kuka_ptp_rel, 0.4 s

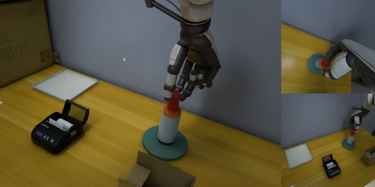R joints 2 26 80 -16 65 -24, 699 1 949, -32 -2 -95, 95 5 -32, 41, tips 21 35 177, 34 97 178, 9 98 178, -14 57 94, -30 56 84. Torso joints 426. Camera 260 -281 1262, 61 58 -54, 73 -68 10

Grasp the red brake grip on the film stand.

PTP_REL {A1 1.83, A2 3.85, A3 -5.77, A4 8.37, A5 9.04, A6 -42.72}
GRIP(40.5)
